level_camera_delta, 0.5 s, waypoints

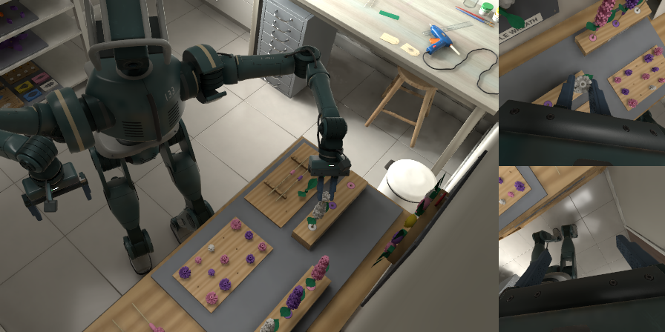R -374 984 553, 0 100 0, -86 0 -52, 110. L 316 1113 691, 3 84 -53, -100 0 -5, 24. Base. Camera 1369, 7 82 58, 100 -8 0

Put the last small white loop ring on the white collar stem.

R500500500 L500527501500500500497 B500500500
